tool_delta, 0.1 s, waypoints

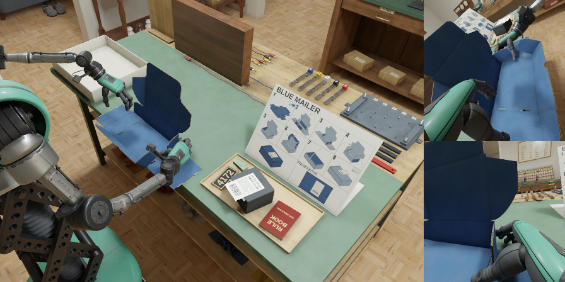R -159 1006 968, -36 63 69, 73 -27 63, 87, tips 28 -5 125, 21 96 127, 4 98 125, -12 94 122, -27 95 107. L -388 910 1117, 2 100 -5, -97 3 24, 77, tips 15 -1 125, 24 -93 125, 6 -92 125, -9 -40 66, -21 -39 59. Base. Camera 1847, 0 71 71, 100 0 0

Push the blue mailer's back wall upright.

R497495507499499498502t488498500i501503498m500500500r500501500l500501500 L488516500501502482499t500500499m500500500r500500500l501500498 B500500500
